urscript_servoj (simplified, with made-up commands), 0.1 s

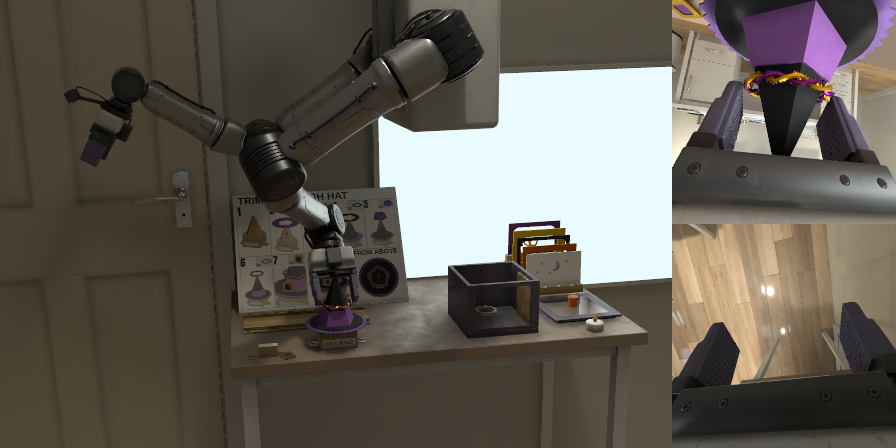R joints 52 -1 -10 72 3 -93 10, 725 -170 410, 50 0 -87, 0 -100 0, 94. L joints 60 -6 -129 94 73 -94 30, 223 25 109, -5 61 -79, -100 -8 0, 69. Torso joints 601. Base. Camera 399 1548 628, -11 -97 -23, -99 13 -3
right: servoj([0.9018, -0.0165, -0.1708, 1.2489, 0.0479, -1.6246, 0.1716])
right: rq_move(0)
left: servoj([1.0398, -0.1006, -2.2511, 1.6353, 1.2787, -1.6477, 0.5293])
left: rq_move(68)
set_torso([0.601])
set_base([0.000, 0.000, 0.0000])

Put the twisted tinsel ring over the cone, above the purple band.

left: servoj([1.0406, -0.1004, -2.2507, 1.6373, 1.2778, -1.6473, 0.5305])
left: rq_move(35)
